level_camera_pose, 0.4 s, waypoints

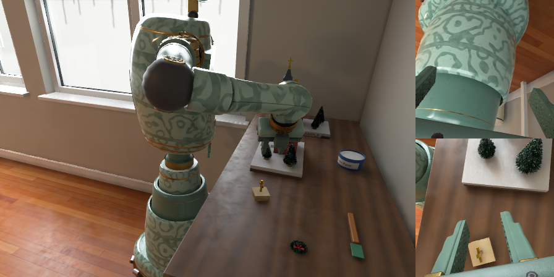R 192 347 692, 1 86 51, 100 -1 -1, 38. L -46 696 1308, -6 82 -57, 100 1 -9, 110. Base. Camera 1323, 1 41 91, 100 -1 0
R548587423501586551600499499038 L488674577494582443600501491110 B500500500

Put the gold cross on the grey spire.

R541597408497588548600500506035 L489674577
